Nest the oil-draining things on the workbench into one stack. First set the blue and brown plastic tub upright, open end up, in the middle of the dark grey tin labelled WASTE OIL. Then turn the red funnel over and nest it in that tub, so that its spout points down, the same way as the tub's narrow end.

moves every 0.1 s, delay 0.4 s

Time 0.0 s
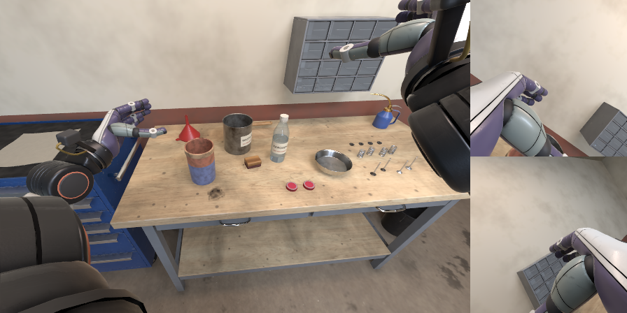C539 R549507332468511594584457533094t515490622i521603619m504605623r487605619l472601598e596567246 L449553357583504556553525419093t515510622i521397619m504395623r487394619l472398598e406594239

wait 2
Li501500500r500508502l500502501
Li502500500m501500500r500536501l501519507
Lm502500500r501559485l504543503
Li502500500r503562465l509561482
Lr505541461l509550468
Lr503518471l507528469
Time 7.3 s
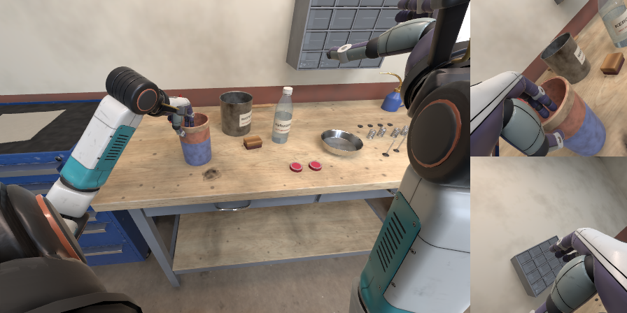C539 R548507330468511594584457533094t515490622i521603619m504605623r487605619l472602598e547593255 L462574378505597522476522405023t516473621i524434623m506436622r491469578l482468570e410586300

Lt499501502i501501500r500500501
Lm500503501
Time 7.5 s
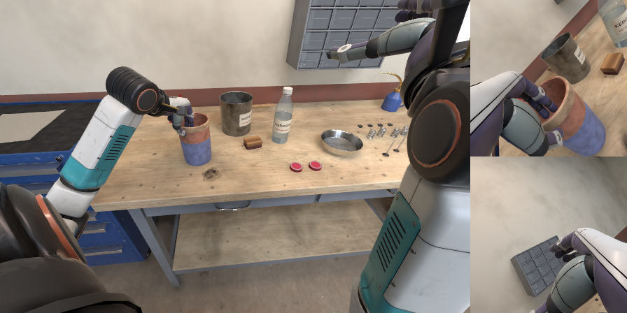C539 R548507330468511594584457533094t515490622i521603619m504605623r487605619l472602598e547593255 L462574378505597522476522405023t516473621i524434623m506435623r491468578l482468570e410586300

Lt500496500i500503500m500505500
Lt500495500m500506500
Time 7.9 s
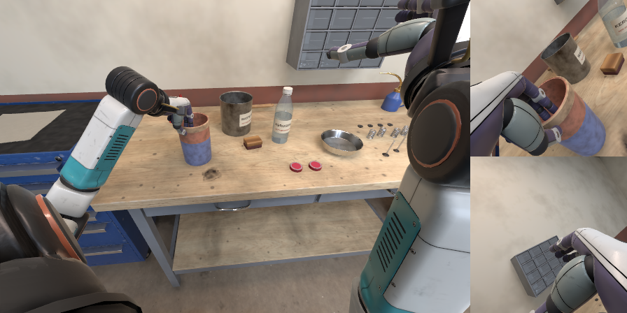C539 R548507330468511594584457533094t515490622i521603619m504605623r487605619l472602598e547593255 L462574378505597522476522405015t515468622i524438623m506439623r491469578l482468570e410586300

Lt500496500i500504499m500502499
Lt500501500i500503499
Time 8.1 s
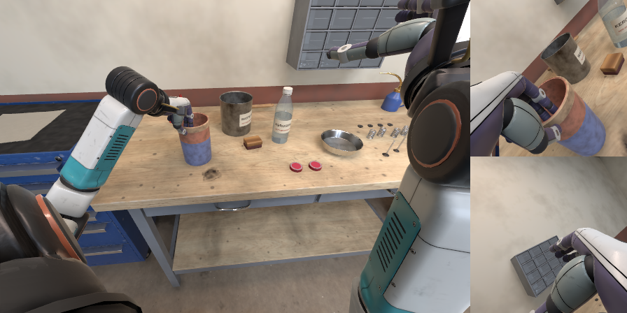C539 R548507330468511594584457533094t515490622i521603619m504605623r487605619l472602598e547593255 L462574378505597522476522405011t515466622i524439622m506442623r491469578l482468571e410586300

Li500499501
hold
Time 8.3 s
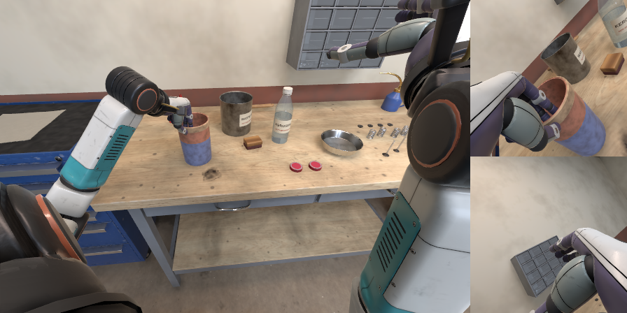C539 R548507330468511594584457533094t515490622i521603619m504605623r487605619l472602598e547593255 L462574378505597522476522405006t515464622i524440622m506445624r491469578l482468571e410586300

Lm500501500
Li500502500
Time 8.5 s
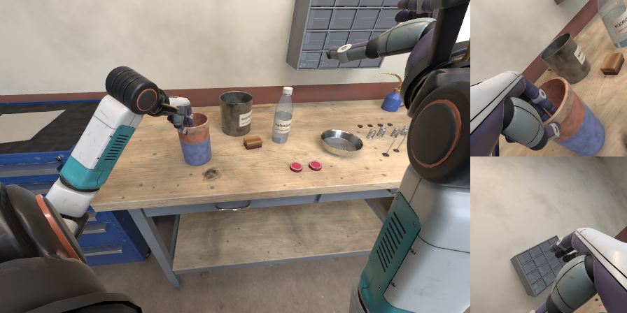C539 R548507330468511594584457533094t515490622i521603619m504605623r487605619l472602598e547593255 L462574378505597522476522405004t515463622i524442622m506446623r491469578l482468571e410586300

Li500505499
hold
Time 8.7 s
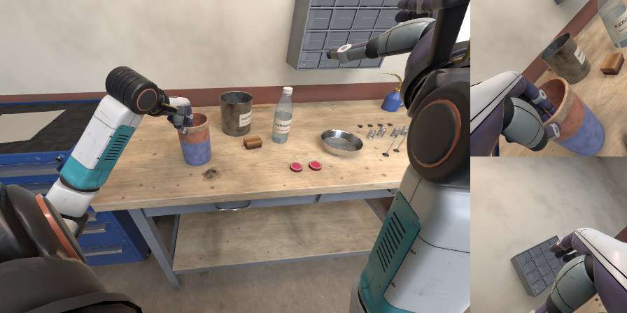C539 R548507330468511594584457533094t515490622i521603619m504605623r487605619l472602598e547593255 L462574378505597522476522405006t515464622i524442622m506446623r491469578l482468571e410586300

Li500505499
Lt500494498i499502499m500504498l501499500
Lt502484494i498506498m499508496r500501497l501500497
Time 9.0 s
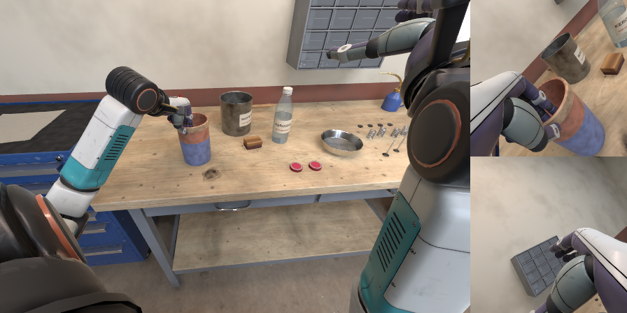C539 R548507330468511594584457533094t515490622i521603619m504605623r487605619l472602598e547593255 L462574378505597522476522405006t515465622i524442622m506446623r491469578l482468571e410586300

Lt502483494r500501496l502501496
L500493500t502483493i498507498m499509496r500501496l502501496
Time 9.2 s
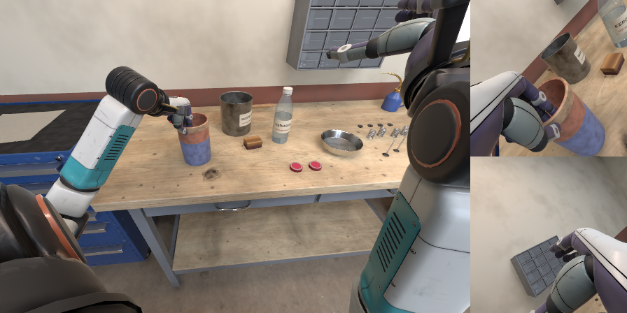C539 R548507330468511594584457533094t515490622i521603619m504605623r487605619l472602598e547593255 L462574378505597522476522405004t515465622i524445621m506446623r491469578l482468571e410586300

L501482502t502483492i499508497m499510495r500501496l502501496
L505470507500499500500t502482493i498510497r500501496l501501496
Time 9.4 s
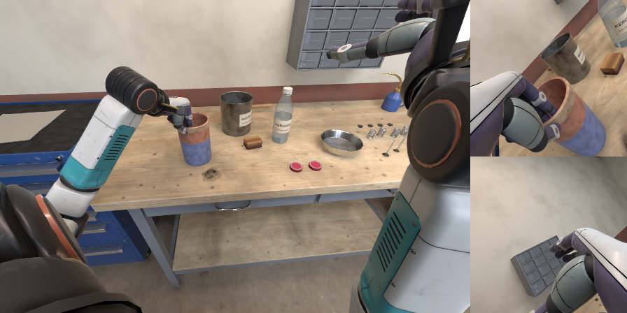C539 R548507330468511594584457533094t515490622i521603619m504605623r487605619l472602598e547593255 L462574378505597522476522405003t515464622i524446621m507447623r491469578l482468570e410586300

L511462514500498500500t502481491i498511496m499511494r500501496l501501496
L515458520500498500500t503478490m499512494r500501496l501501496
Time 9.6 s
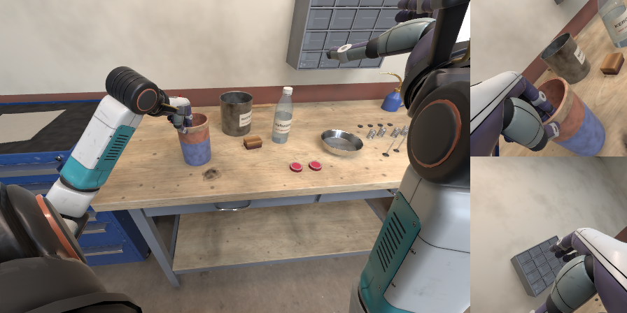C539 R548507330468511594584457533094t515490622i521603619m504605623r487605619l472602598e547593255 L462574378505598522476522405001t515462621i523445621m506447623r492470576l483469567e410586300

L517456524500498500500t503476488i498512495m498513493r500501496l501500497
L517458524500498499500r500501496l501500497
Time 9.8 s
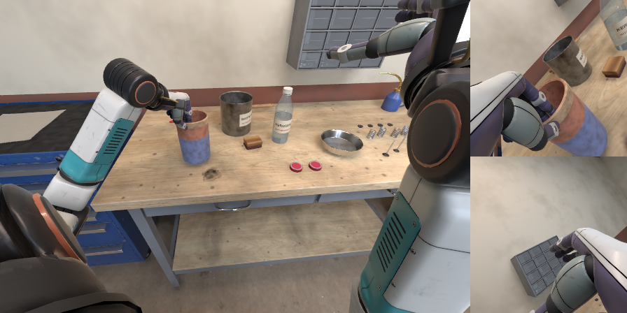C539 R548507330468511594584456533094t515490622i521603619m504605623r487605619l472602598e547593255 L463569379505598522476522405000t515462621i523446621m506448623r492470574l483469565e410584303

L516463521501498499500r500501496e499450523
L514467519501498499500i497511496r500501496l500499498e504459519
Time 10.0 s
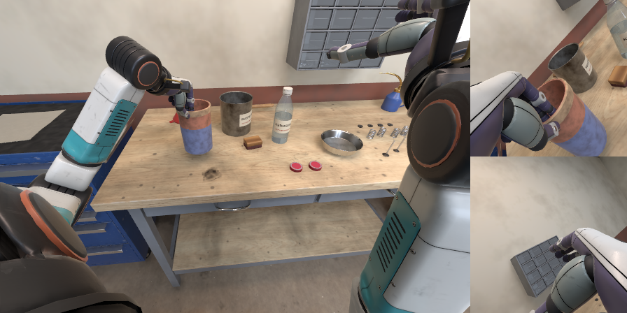C539 R548507330469511594584457533094t515490622i521603619m504605623r487605619l472602598e547593255 L466560382505598521478522405000t515462621i523446621m507448623r492471572l484470562e410577310

L513470521501498499500e519476521
L517473524501498499500e534491524
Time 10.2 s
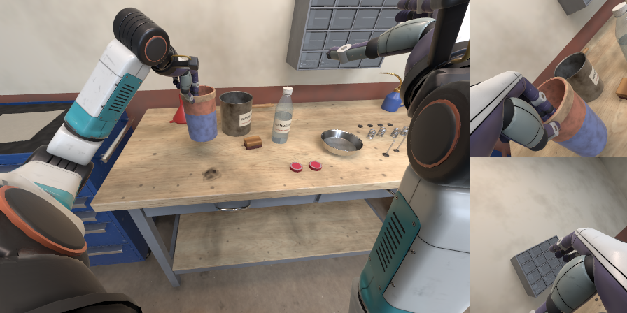C539 R548507330469511594584457533094t515490622i521603619m504605623r487605619l472602598e547593255 L469551388504598521479521404000t515462621i523447621m509448623r492472570l484470560e410566319

L520475526501498499500t503476488m496513492r500499498l500499499e540494524
L524476531501497500500e546491524
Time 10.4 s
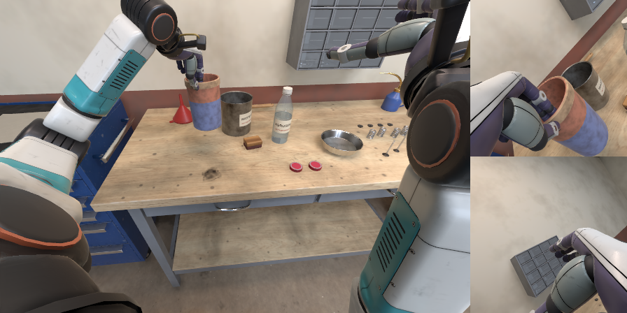C539 R548507330469511594584457533094t515490622i521603619m504605623r487605619l472602598e547593255 L473543392503598521481521404000t515462621i524447621m509448623r492472568l484470559e410555324

L527479537501497500500
L530487540501497500500i498510496r500499498
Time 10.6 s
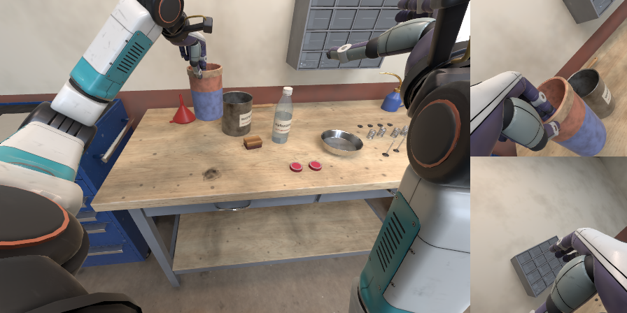C539 R548507330469511594584456533094t515490622i521603619m504605623r487605619l472602598e547593255 L475537398504598521483521404000t515462621i523447621m509448623r492473567l484469557e414549329

L529494539501497500500
L526500534502498500500
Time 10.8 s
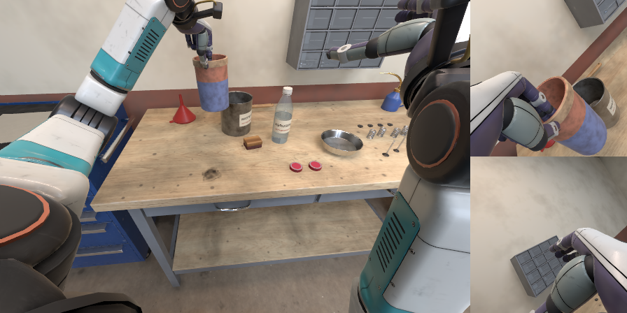C539 R548507330469511594584457533094t515490622i521603619m504605623r487605619l472602598e547593254 L480532404503598521485521403000t515462621i523447621m508448622r492472566l483469557e423548334

L522504530502498500500
L518506525
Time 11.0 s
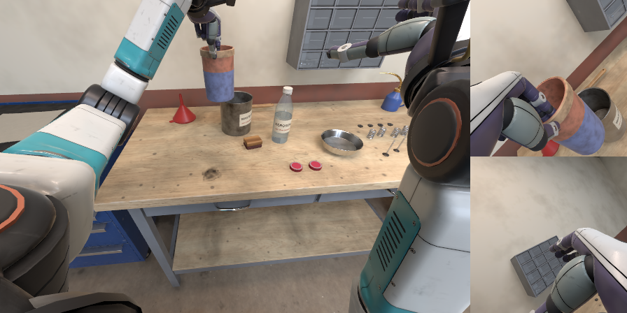C539 R548507330469511594584457533094t515490622i521603619m504605623r487605619l472602598e547592255 L486527412503598521487521403000t515462621i523447621m508448622r492472565l483469556e434545339

L515506520501499500500
L509504512
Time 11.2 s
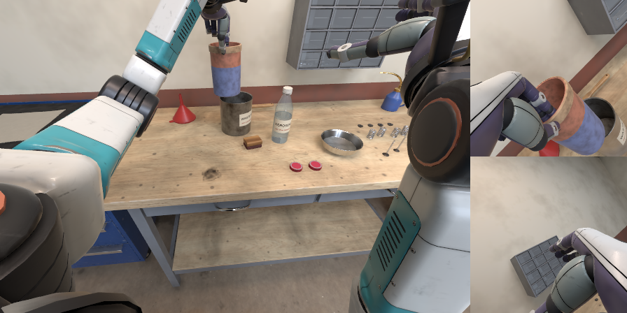C539 R548507330469511594584457533094t515490622i521603619m504605623r487605619l472602598e547592255 L492527421502598521489521403000t515462621i523447621m508448622r492471565l483469556e445541342

hold
hold
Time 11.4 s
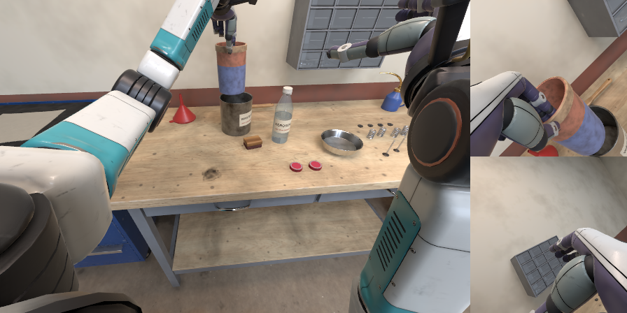C539 R548507330469511594584457533094t515490622i521603619m504605623r487605619l472602598e547592255 L497528427502598521491521403000t515462621i523447621m508448622r492471565l483469556e452539344

hold
L501510500
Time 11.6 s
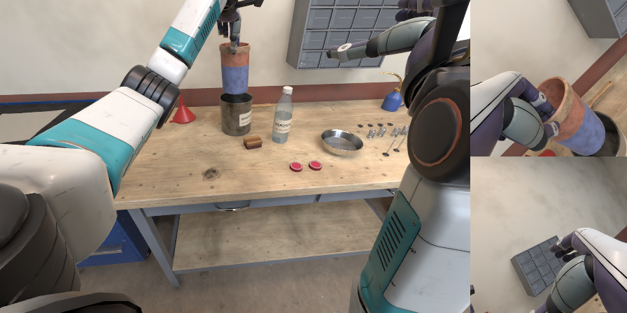C539 R548507330469511594584457533094t515490622i521603619m504605623r487605619l472602598e547592255 L500529431501598521491521403000t515462621i523447621m508448622r492471565l483469556e456537344

L501521500
L500530501
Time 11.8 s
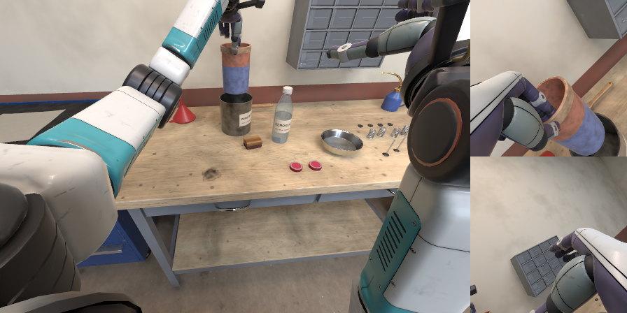C539 R548507330468511594584457533094t515490622i521603619m504605623r487605619l472602598e547592255 L500529431501598521491521403000t515462621i523447621m508448622r492471565l483469556e457537344

L500534500499500500500
L500537500
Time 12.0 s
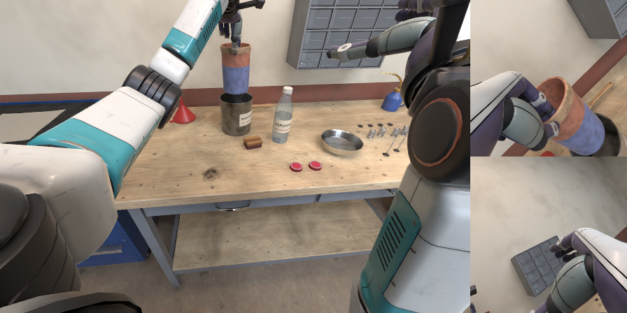C539 R548507330468511594584457533094t515490622i521603619m504605623r487605619l472602598e547592255 L500530431502598522491522403000t515462621i523447621m508448622r492471565l483469556e457537344

L500538500
L500538500e489519494
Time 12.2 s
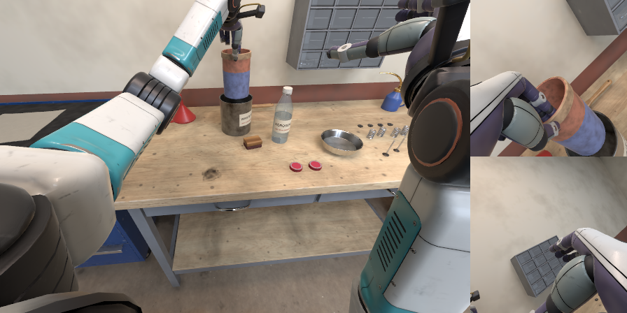C539 R548507330468511594584457533094t515490622i521603619m504605623r487605619l472602598e547592255 L500536431501598522491522403000t515462621i523447621m508448622r492471565l483469556e456540344

L500536499e488516494
L500532499t504476488i498509497m497514492r499500498
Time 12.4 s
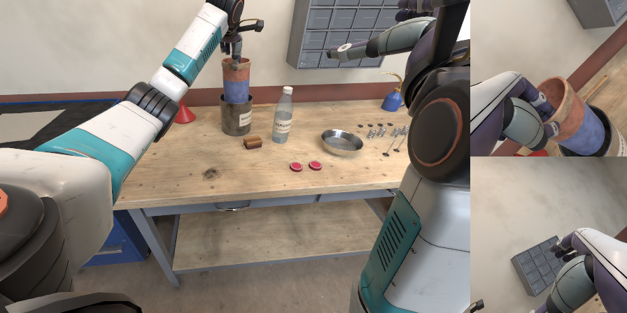C539 R548507330468511594584457533094t515490622i521603619m504605623r487605619l472602598e547592255 L500544432501598521491521403000t515462621i523447621m508448622r492471565l483469556e454545343

L500529499
L500523500
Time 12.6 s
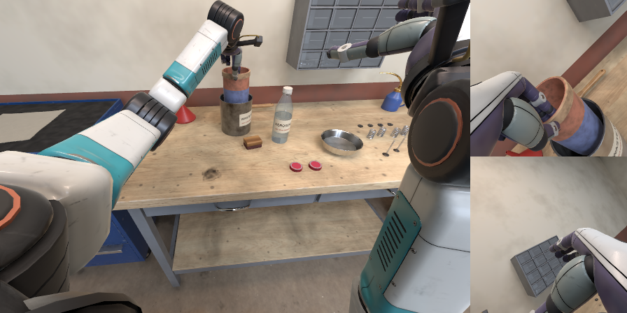C539 R548507330468511594584457533094t515490622i521603619m504605623r487605619l472602598e547592255 L500553432501598521491521403000t515462621i523447621m508448622r492471565l483469556e452550342

L500519500
L500514499
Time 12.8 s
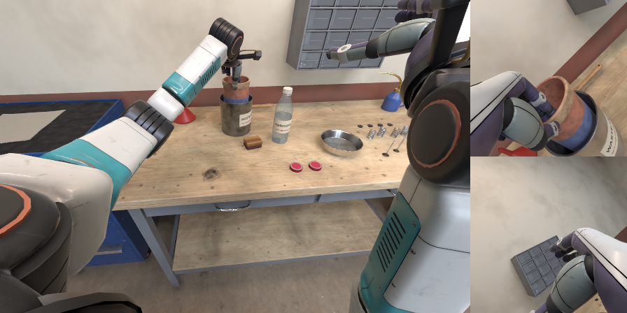C539 R548507330468511594584457533094t515490622i521603619m504605623r487605619l472602598e547593255 L500561432501598521491521403000t515462621i523447621m508448622r492471565l483469556e450553341

L501510499
L500505500
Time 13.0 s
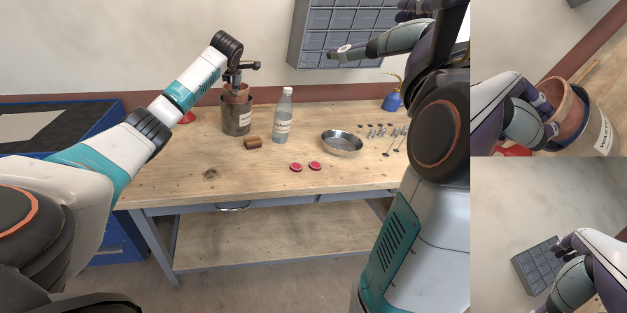C539 R548507330468511594584457533094t515490622i521603619m504605623r487605619l472602598e547593254 L500567432501598521491521403000t515462621i523447621m506448622r492471564l483468556e448556340

hold
hold
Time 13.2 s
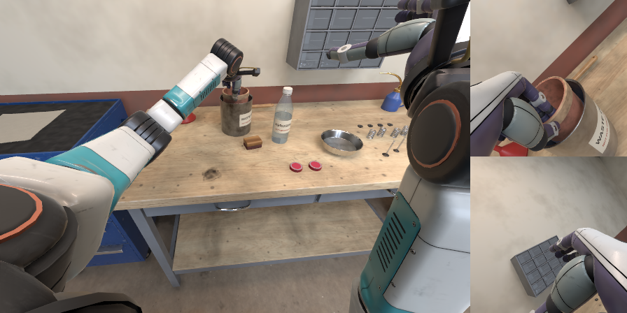C539 R548507330468511594584457533094t515490622i521603619m504605623r487605619l472602598e547593254 L500571432501598521491521403000t515462621i523447621m506448622r492471564l483468556e448558339

hold
L501499497t502487495i499505499m499507497r500500499
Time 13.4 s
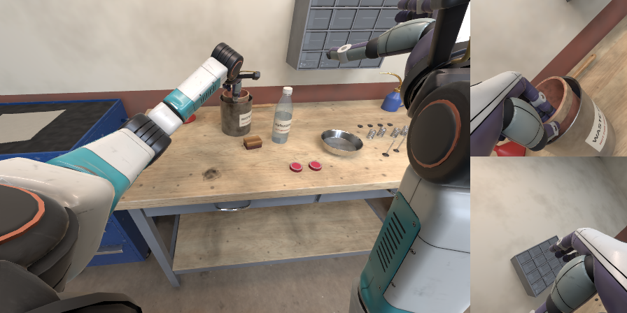C539 R548507330468511594584457533094t515490622i521603619m504605623r487605619l472602598e547593254 L501573432501598521491521403000t515462621i523447621m506448622r492471564l483468556e447560338

L501500495t500499500i500501500m500501500r501500500
Lt500501500i500499500m500499500r500500499
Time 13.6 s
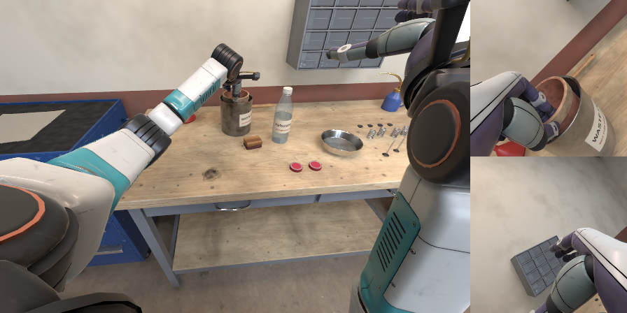C539 R548507330468511594584457533094t515490622i521603619m504605623r487605619l472602598e547593255 L500573432501598521491521403000t515462621i523447621m506448622r492471564l483468556e447560338

L499501499r499500500
L500501500t500501499i500499500m500499499r499500500
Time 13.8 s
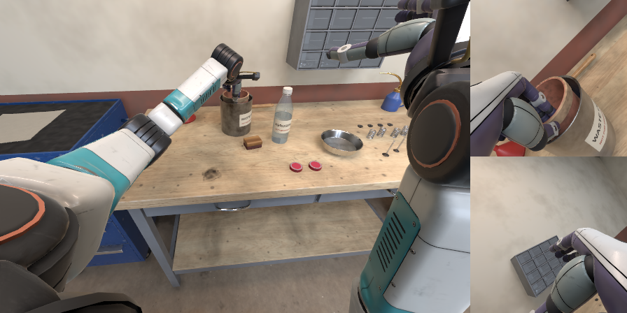C539 R548507330468511594584457533094t515490622i521603619m504605623r487605619l472602598e547593254 L501573432501598521491521403000t515462621i523447621m506448622r492471564l483468556e447560338

L500501501i500499500m500499499l500500501
Lt500505500i500495501m500495499r500500501
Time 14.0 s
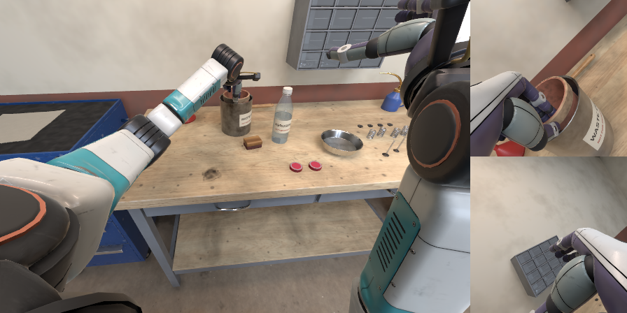C539 R548507330468511594584457533094t515490622i521603619m504605623r487605619l472602598e547593255 L501573431502598521491521403001t515463622i523446621m506447623r492471564l483469556e447560338

L500498500t500507501i500493502m500491500r500499505l500500506
L500488500500499500500t500508501r500499505l500500509
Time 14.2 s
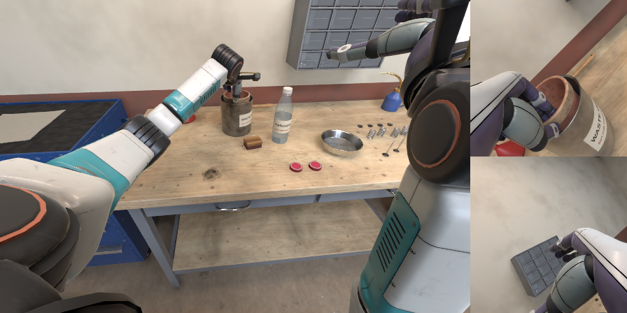C539 R548507330468511594584457533094t515490622i521603619m504605623r487605619l472602598e547593255 L501573431501598521491521403003t515463622i523445621m506446623r492471565l483469556e447560338

L498479500501498499500t500507502i501497501m500496501r500499504l500500510
L494477500503496495500t500502500r500499503l500500505
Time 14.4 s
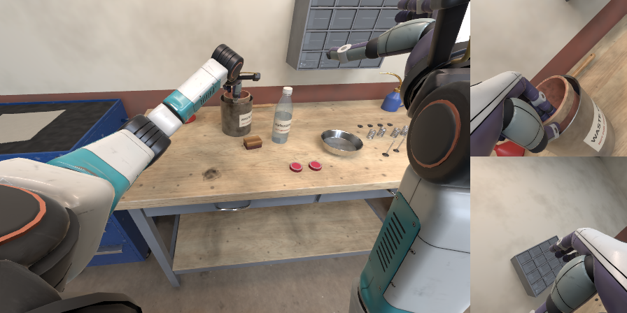C539 R548507330468511594584457533094t515490622i521603619m504605623r487605619l472602598e547593255 L501573431501598521491521403004t515464621i523444621m506445622r492471565l483469556e447560338

L489482501504492491500t500498500r500499503
L486489502505490488500t500496500r500499503l500499502
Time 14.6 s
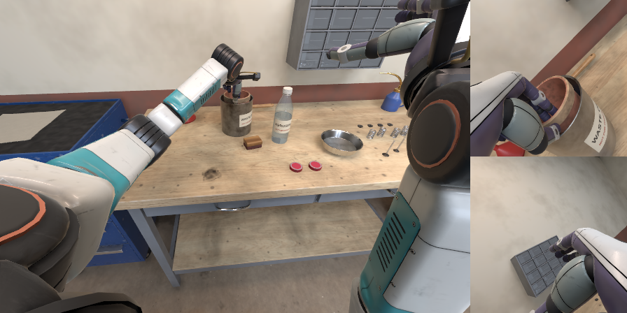C539 R548507330468511594584457533094t515490622i521603619m504605623r487605619l472602598e547593254 L501573431501598521491521403012t515467621i523440622m506440622r492471568l483469559e447560338

L482495501506489487500r500499503l500499502
R499499498 L483497501506489487500r499499503l500499502
